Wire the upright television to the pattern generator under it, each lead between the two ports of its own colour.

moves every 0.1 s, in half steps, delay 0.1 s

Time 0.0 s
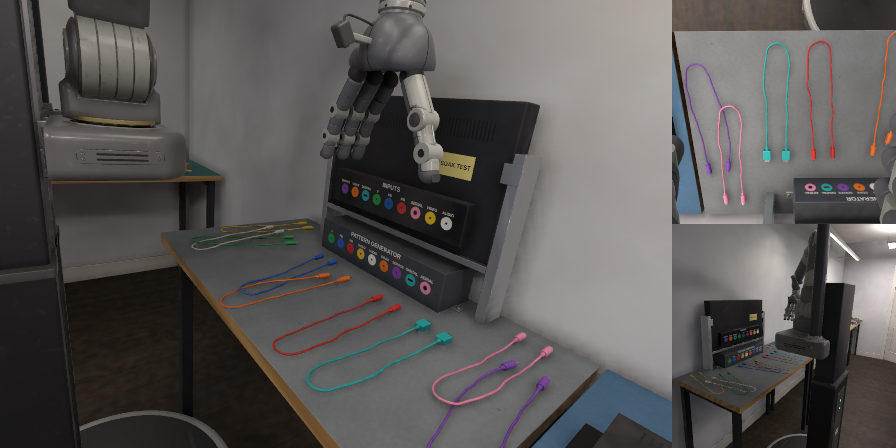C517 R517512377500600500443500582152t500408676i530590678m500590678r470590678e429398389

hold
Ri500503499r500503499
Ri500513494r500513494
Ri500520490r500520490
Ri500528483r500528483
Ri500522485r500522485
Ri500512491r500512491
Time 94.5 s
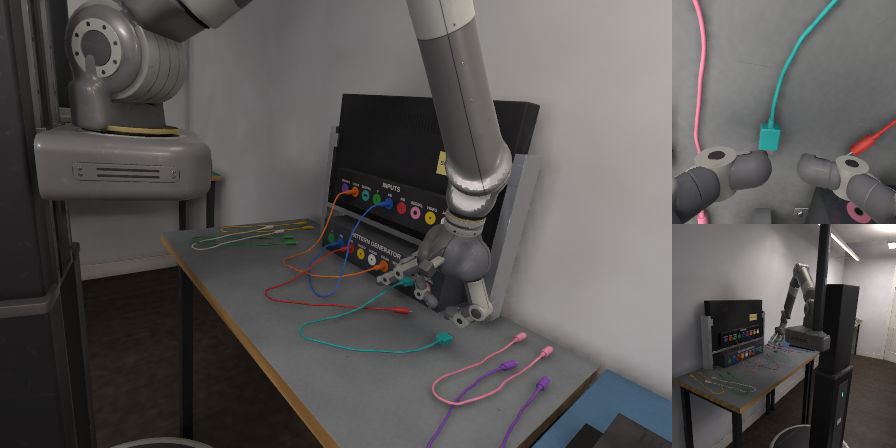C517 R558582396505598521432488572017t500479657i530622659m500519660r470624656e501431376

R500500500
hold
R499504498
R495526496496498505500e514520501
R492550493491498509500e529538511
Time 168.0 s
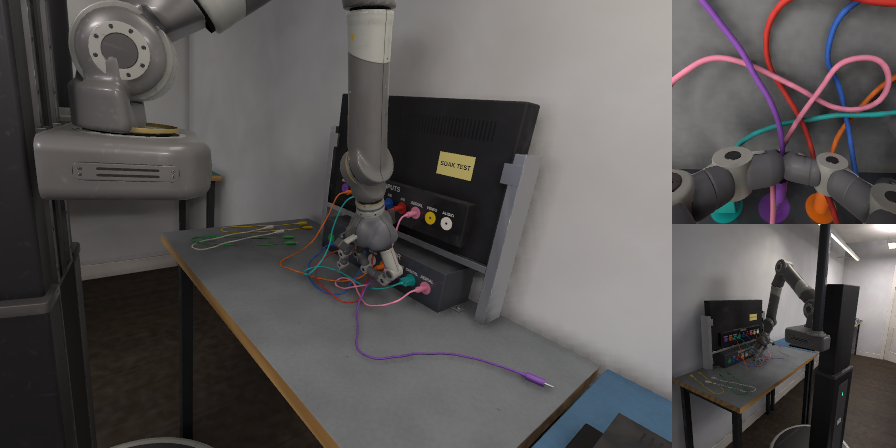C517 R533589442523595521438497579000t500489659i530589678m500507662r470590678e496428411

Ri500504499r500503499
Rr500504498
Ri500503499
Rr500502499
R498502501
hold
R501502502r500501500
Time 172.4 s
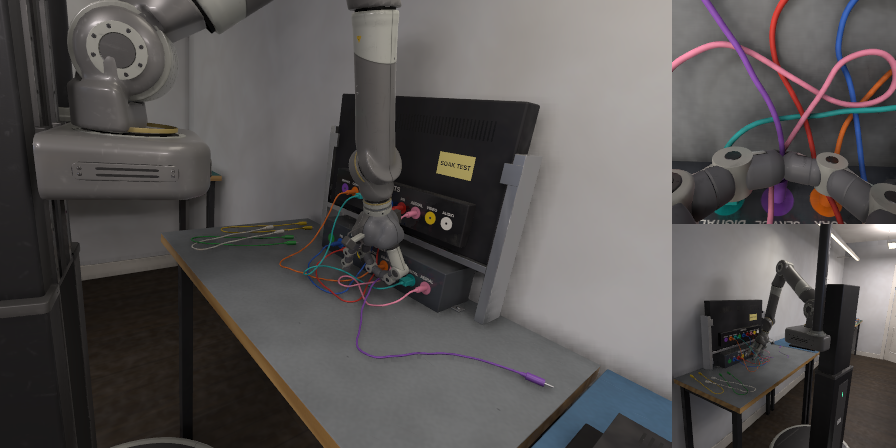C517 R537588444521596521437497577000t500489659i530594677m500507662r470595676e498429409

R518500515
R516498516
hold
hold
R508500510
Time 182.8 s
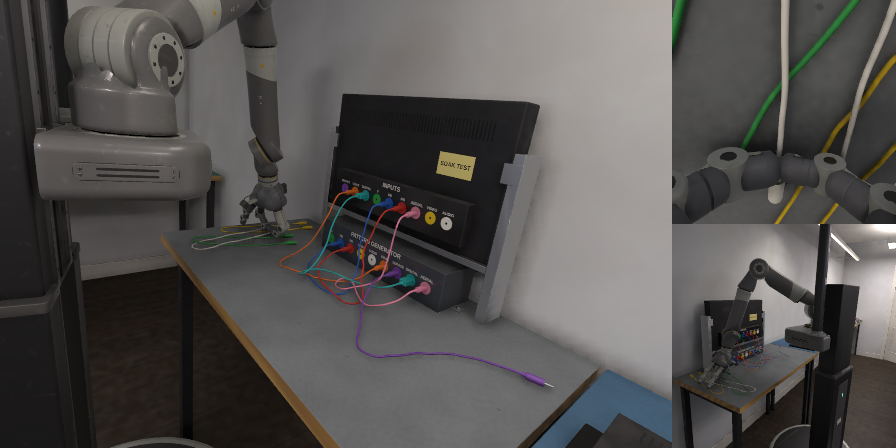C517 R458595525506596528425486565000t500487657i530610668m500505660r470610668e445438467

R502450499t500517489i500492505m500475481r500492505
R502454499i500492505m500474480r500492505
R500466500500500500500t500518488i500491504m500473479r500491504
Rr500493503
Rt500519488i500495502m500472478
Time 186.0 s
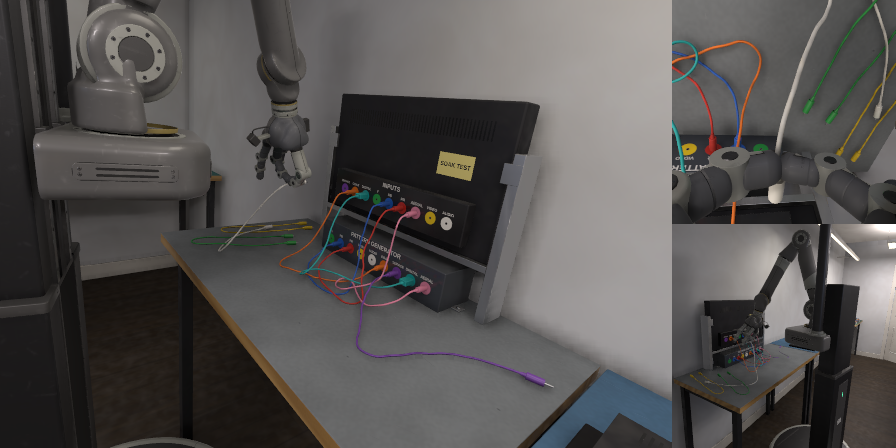C517 R477545475510595531432484572000t500487658i530594676m500505661r470595676e446396405

R576488435e505496468
R582488441500504500500
R589494451502506499500
R584518465501506497500
R559560483
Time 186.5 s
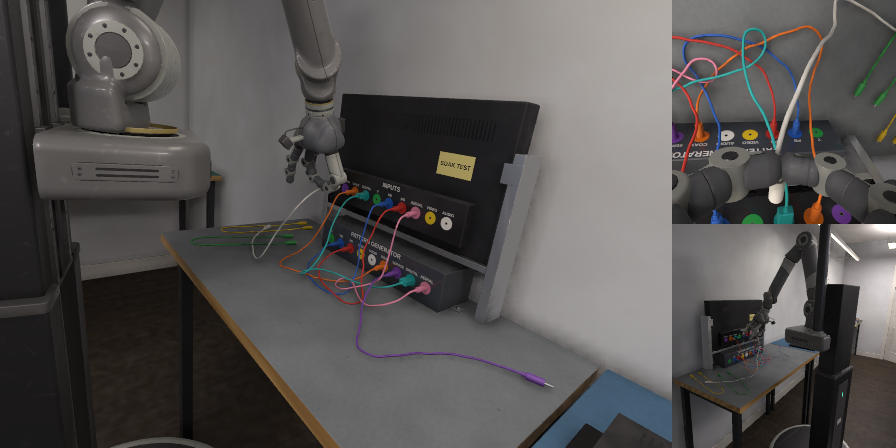C517 R501543457512594532436482575000t500487658i530594676m500505661r470595676e454397396

R535592497
R519604505
R509606504
R505608502
R507602501
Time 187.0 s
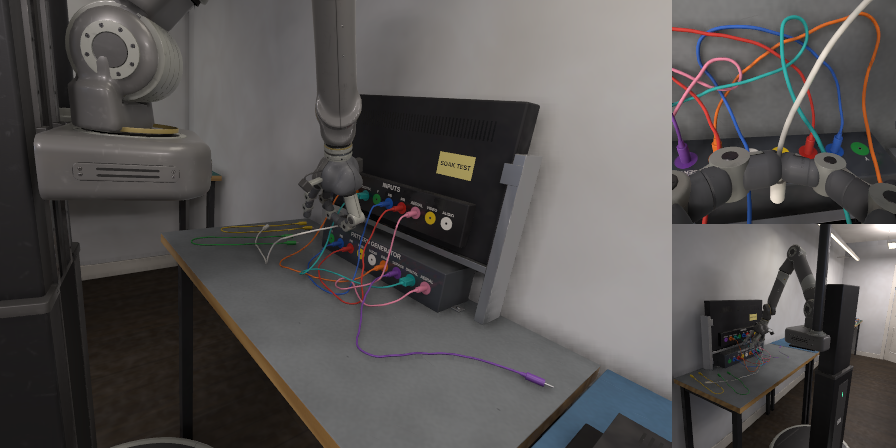C517 R509568457512594532437483576000t500487658i530594676m500505661r470595676e486415400

R514586501
R521566497500500500500
R530544492
R527524492
R511510496
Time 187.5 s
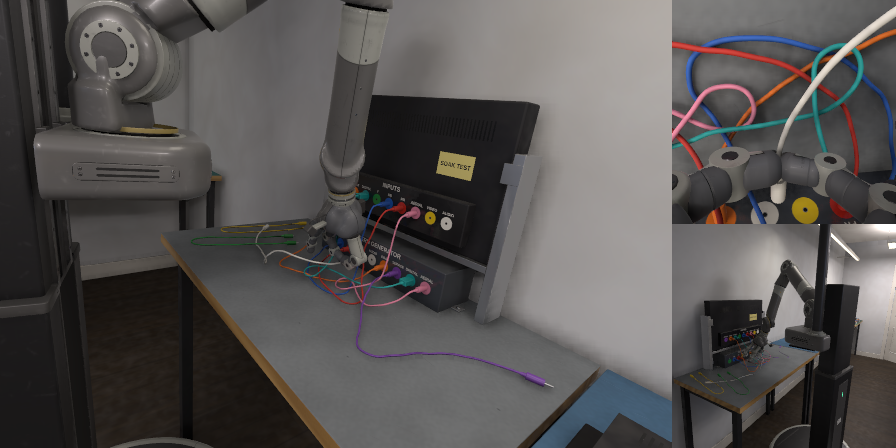C517 R515587455512594532437483576000t500487658i530594676m500505661r470595676e501430400

R502502499
hold
hold
hold
R505496509500510500500
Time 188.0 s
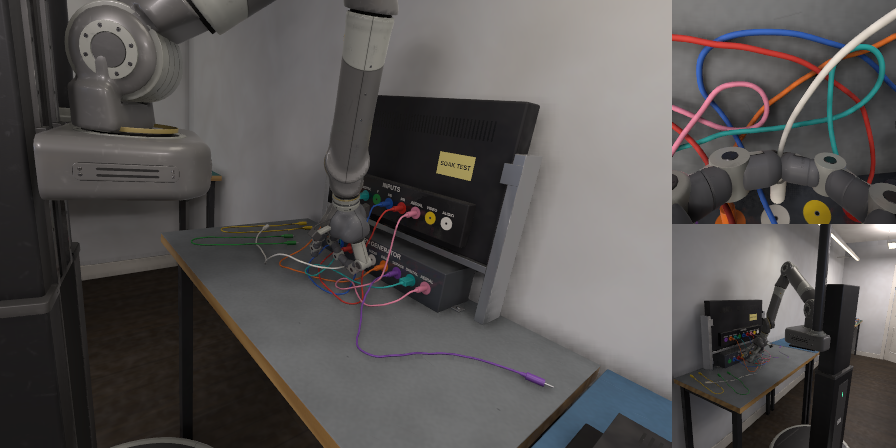C517 R516588455512594532437483575000t500487658i530594676m500505661r470595676e501430400

R511494519500516500500
R517496523500512500500
R521498518
R519502514
R513504511
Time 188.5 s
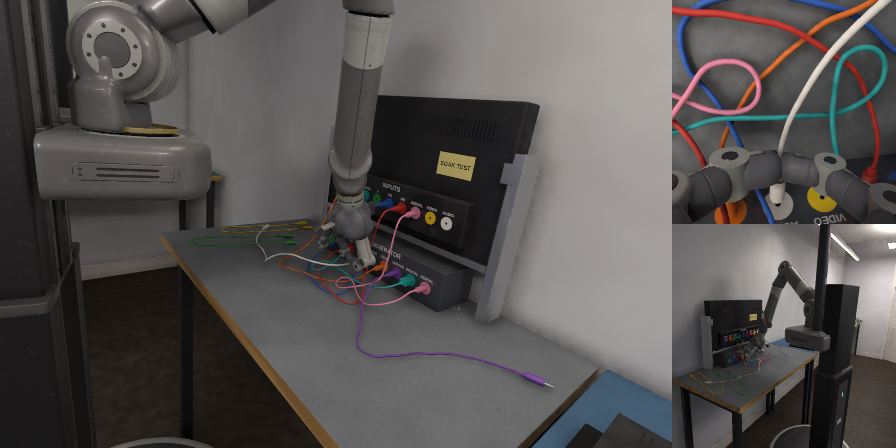C517 R520587460515594531443483581000t500487658i530594676m500505661r470595676e499430404

R509502509
R508500507
R512500505501498497500
R515498503503496496500
R513498502
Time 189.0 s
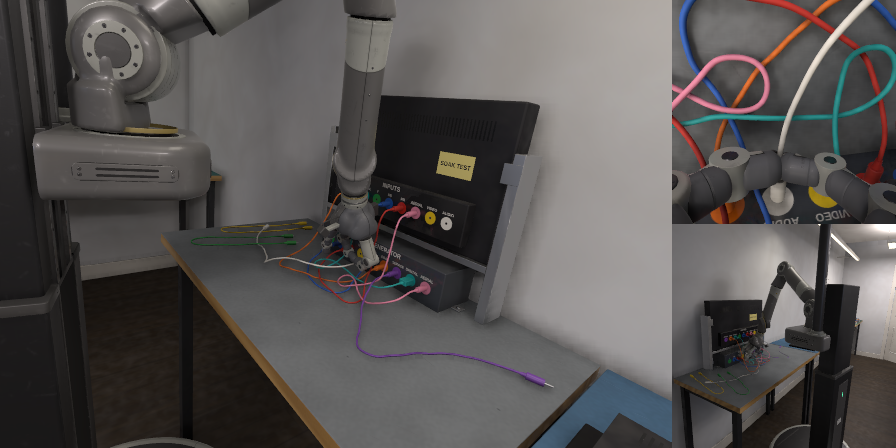C517 R522588461515594531442483580000t500487658i530594676m500505661r470595676e500431406

hold
hold
hold
hold
hold
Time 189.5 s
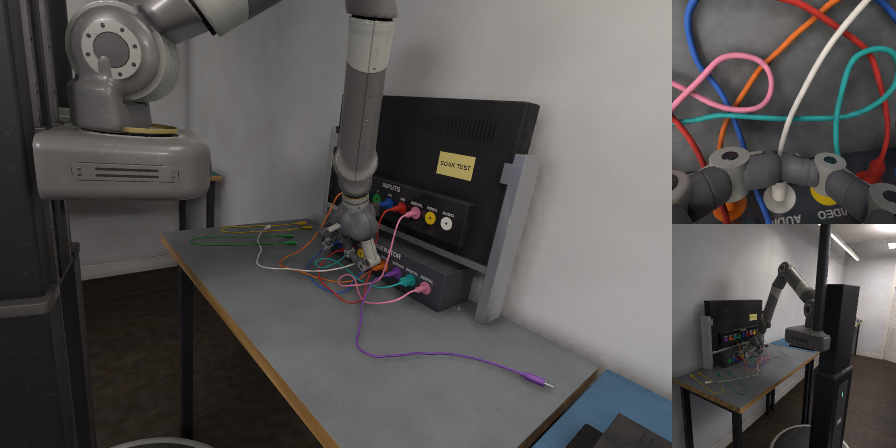C517 R523588461515594532442482579000t500487658i530594676m500505661r470595676e501431405

hold
R511500508503496494500e511510483
R516500512506492490500e519516469
R522498515
R520498516
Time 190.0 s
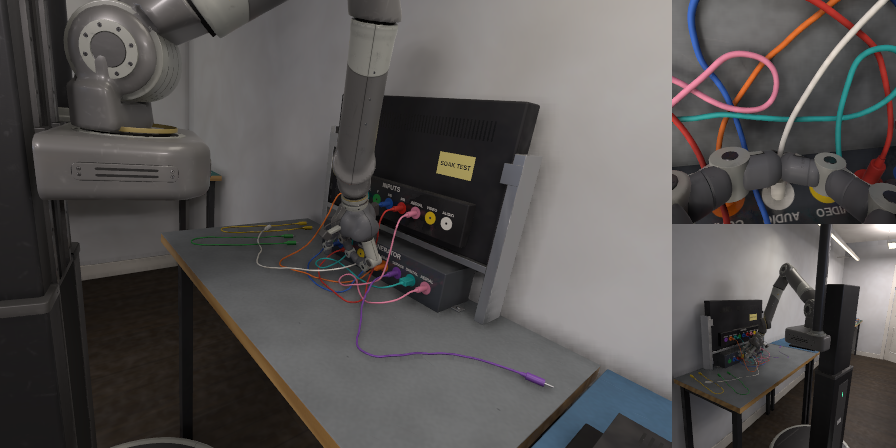C517 R524588462517592534439483577000t500487658i530594676m500505661r470595676e503433401

R519498514501498497500
hold
R519496514
hold
hold
R511498508
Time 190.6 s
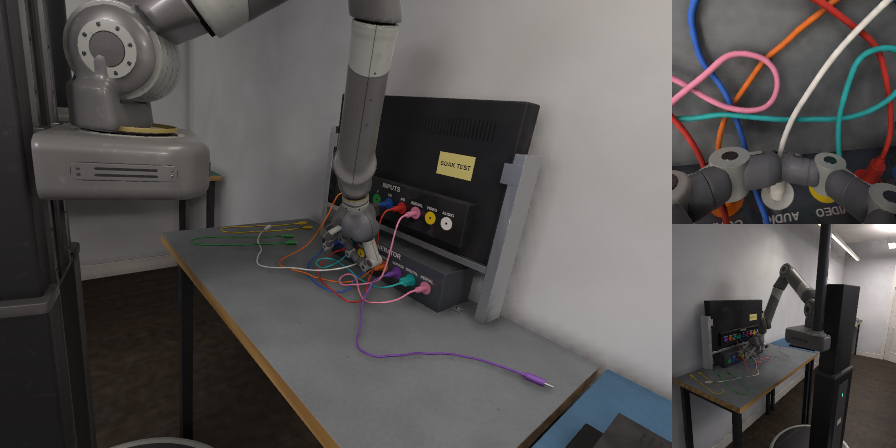C517 R524588462517592534439483577000t500487658i530594676m500505661r470595676e503433401

R504496503
R499498498
R495498496
R495498496
Rt500522485m500468473r500499501
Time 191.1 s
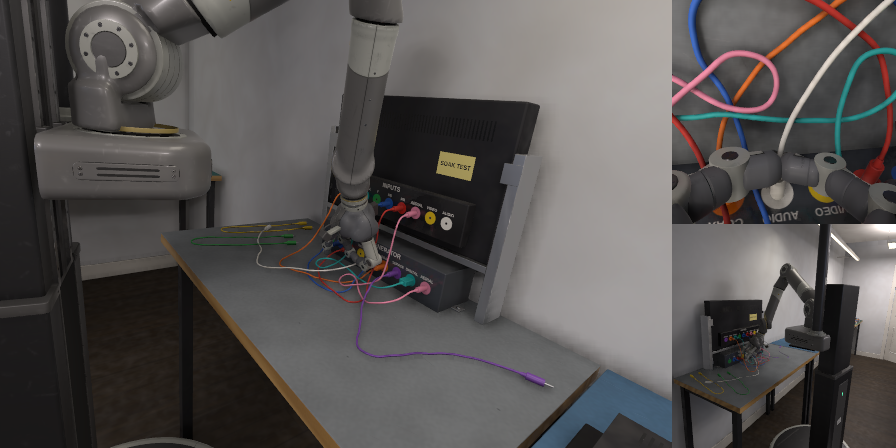C517 R523588461518592535438483577000t500487659i530594676m500505661r470595676e503433400

Rt500522484m500467472
Rt500523483m500466470
Ri500501500m500466470r500501500
Rt500516488i500508496m500475479r500508496
Rt500504495i500517491m500495492r500517491
Rt500494499i500522487m500510498r500527482
Rt500493499i500520487m500512499
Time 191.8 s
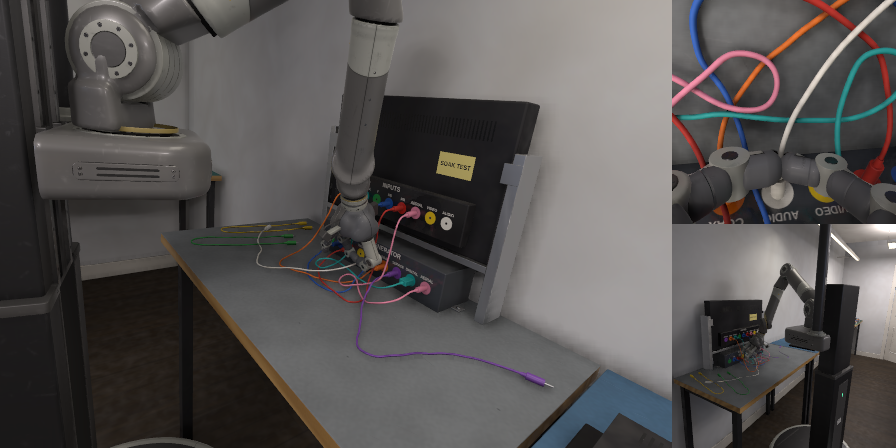C517 R523588461518592535438483577000t500487658i530606671m500507660r470606671e503433400

R496500497t500492500i500515488m500512500r500514489
Rt500496500m500506501
Rt500499500m500501500
Rm500499501
hold
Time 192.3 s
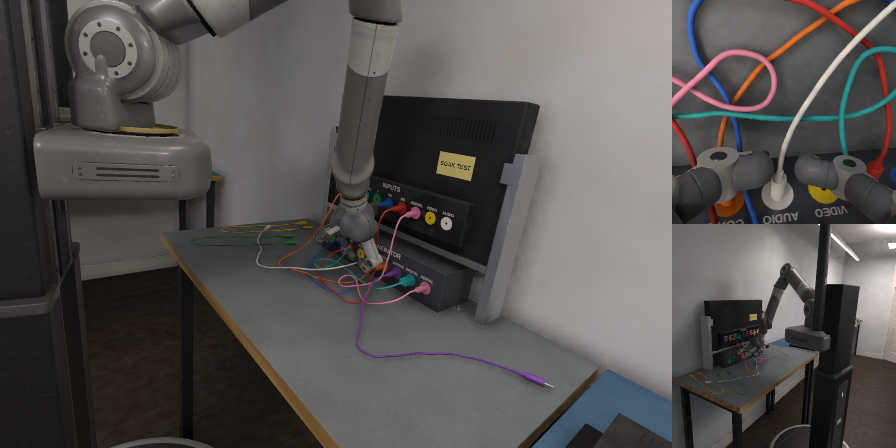C517 R523588461518592535438483577013t500481657i530624657m500517660r470625657e503433399

R499496498
R491480489
R480462477
R465446467499500498500
R458436461496500497500
R468438472493500495500e429430507
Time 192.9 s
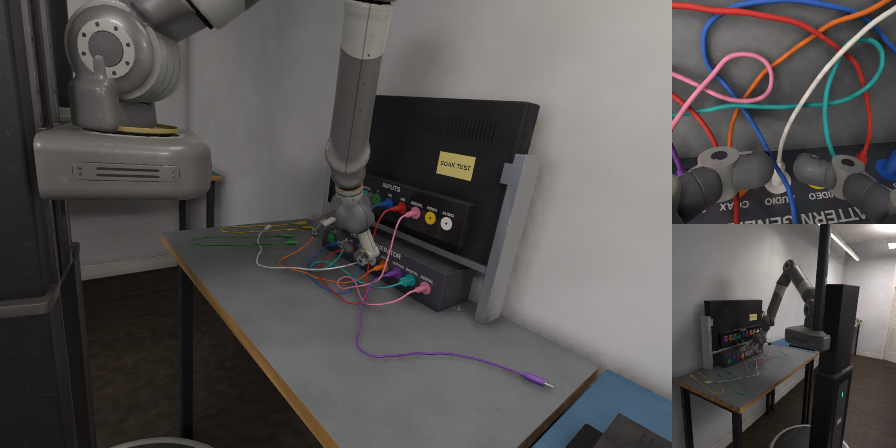C517 R517578455519592534438484577013t500481657i530624657m500517660r470625657e493421395

R482444487489500492500e418436538
R489446497486500492500e408438558
R492450498486500492500e408448558
R494462497490500494500e428464544
R499474498494500497500e448478531
